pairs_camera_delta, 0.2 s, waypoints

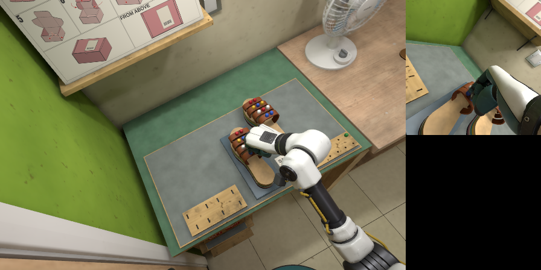R 152 48 795, -6 32 95, -82 -55 14, 0, tips 21 44 80, 17 48 125, 6 43 75, -10 40 67, -22 39 60. Base. Camera 896, -17 -46 -87

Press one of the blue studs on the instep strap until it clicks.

position x=+13 y=-13 z=-5 rotation rx=-1.1 ry=+1.2 rz=-0.7 thumb thumb_x=+0 thumb_y=+0 thumb_z=+0 index index_x=+0 index_y=+0 index_z=+0 middle middle_x=+0 middle_y=+0 middle_z=+1 ring ring_x=+0 ring_y=+0 ring_z=+0 little little_x=+0 little_y=+0 little_z=+0 | base forward=+0 left=+0 turn_left=+0.0
